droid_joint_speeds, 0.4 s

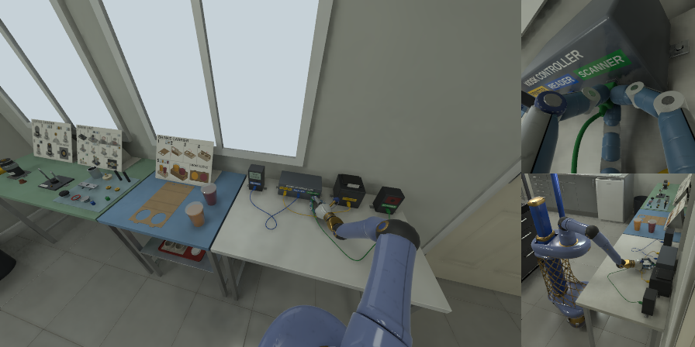R joints 28 77 24 82 -54 -49 162, 771 11 45, 89 43 -16, 2 -38 -93, 5, tips 0 -7 145, 7 7 143, -9 11 145. Torso joints 543. Base. Camera 22 168 780, 77 16 -62, 20 -98 0

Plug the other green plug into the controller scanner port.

[-0.01, 0.02, 0.00, -0.06, -0.02, 0.03, 0.03, 0.96, 0.000, 0.000, 0.000, 0.012, -0.009, 0.002, 0.000, 0.000, 0.000, 0.000, 0.000, 0.000, 0.000]
